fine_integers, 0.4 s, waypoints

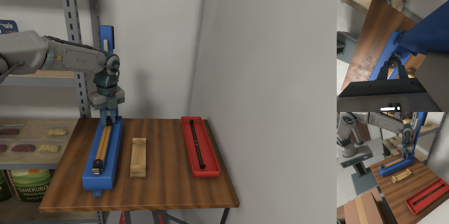R 518 415 88, -3 4 -100, 84 54 0, 24. Base. Camera 636 -307 575, 12 84 -53, 99 -10 7
51773,41524,8833,-14858,-27108,-346,2438,0,0,0

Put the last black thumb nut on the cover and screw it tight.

51515,41513,8811,-25112,-18270,-518,1841,-13,3,0
